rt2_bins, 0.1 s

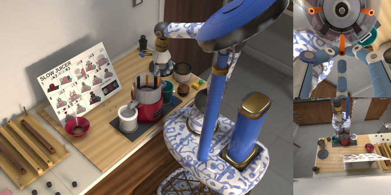R 332 23 304, 1 0 -100, 27 -96 0, 17, tips 0 -14 147, 11 7 147, -19 11 146. Base. Camera -516 971 1433, 49 -50 -72, -71 -71 0

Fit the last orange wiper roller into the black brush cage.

0 126 128 126 128 131 128 252 128 128 128 128 128 128 128 128 128 128 128 128
